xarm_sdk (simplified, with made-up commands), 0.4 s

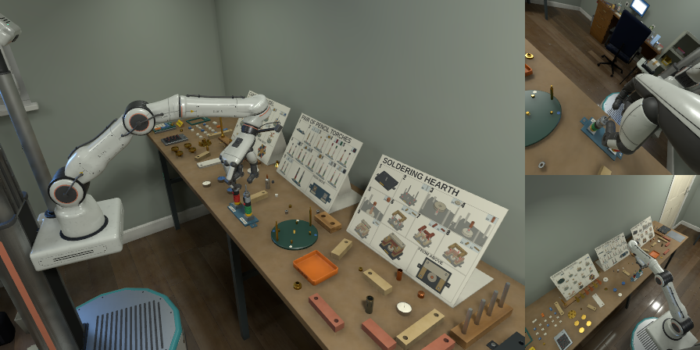R 659 -140 153, 4 -6 -100, -90 -44 -1, 18, tips 23 38 155, 24 93 157, 9 62 95, -14 58 83, -31 56 75. Base. Camera 410 -1286 827, 24 85 -48, 95 -30 -7
arm.set_servo_cartesian([658.8, -140.4, 153.1, -179.6, -4.3, -63.8])
arm.set_gripper_position(111)
arm.move_thumb(23.0, 38.5, 154.7)
arm.move_index(24.2, 93.0, 156.8)
arm.move_middle(9.1, 62.3, 95.4)
arm.move_ring(-13.8, 58.1, 83.0)
arm.move_little(-31.0, 56.1, 75.2)
base.move(0.0, 0.0, 0.0)

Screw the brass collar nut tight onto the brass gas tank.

arm.set_servo_cartesian([659.5, -145.3, 187.7, -179.6, -4.8, -54.6])
arm.set_gripper_position(113)
arm.move_thumb(23.7, 38.7, 154.7)
arm.move_index(24.0, 94.7, 156.4)
arm.move_middle(9.1, 62.0, 104.4)
arm.move_ring(-14.1, 57.8, 90.2)
arm.move_little(-30.1, 55.7, 79.9)
base.move(0.0, 0.1, 0.0)
